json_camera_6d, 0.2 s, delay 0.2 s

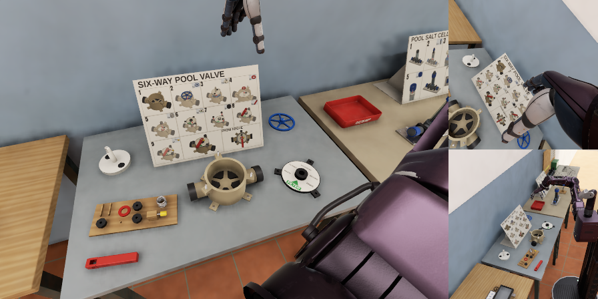R 33 -208 410, 0 67 75, -61 -59 53, 81, tips 13 -10 103, 18 89 104, 3 90 105, -11 90 102, -24 88 86. Base. Camera 1455, 0 -67 -75
{"arm": {"position": [0.033, -0.208, 0.410], "rotation": [-0.794, 0.454, -0.406, -0.609, -0.592, 0.529], "gripper": 0.081, "thumb": [0.013, -0.010, 0.103], "index": [0.018, 0.089, 0.104], "middle": [0.003, 0.090, 0.105], "ring": [-0.011, 0.090, 0.102], "little": [-0.024, 0.088, 0.086]}, "base": [0.000, 0.000, 0.000]}

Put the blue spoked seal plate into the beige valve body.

{"arm": {"position": [0.034, -0.208, 0.411], "rotation": [-0.793, 0.454, -0.405, -0.609, -0.592, 0.529], "gripper": 0.081, "thumb": [0.013, -0.010, 0.103], "index": [0.018, 0.089, 0.104], "middle": [0.003, 0.090, 0.105], "ring": [-0.011, 0.090, 0.102], "little": [-0.024, 0.088, 0.086]}, "base": [0.033, -0.101, -0.001]}
